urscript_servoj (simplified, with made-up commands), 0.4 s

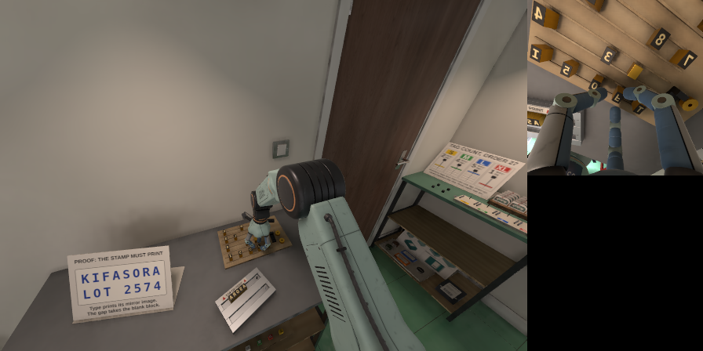R joints 0 40 91 6 43 85, 540 17 50, -1 8 -100, 0 -100 -8, 28, tips 0 -22 146, 19 11 146, -19 11 146. Torso joints 301. Base. Camera 54 178 726, 80 -31 -52, -36 -93 0
servoj([0.0037, 0.7046, 1.5908, 0.1134, 0.7522, 1.4809])
rq_move(205)
set_thumb([0.000, -0.022, 0.146])
set_index([0.019, 0.011, 0.146])
set_middle([-0.019, 0.011, 0.146])
set_torso([0.301])
set_base([0.000, 0.000, 0.0000])

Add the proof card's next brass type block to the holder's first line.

servoj([0.0029, 0.7261, 1.5919, 0.1163, 0.7303, 1.4693])
set_thumb([0.000, -0.021, 0.146])
set_middle([-0.019, 0.011, 0.147])
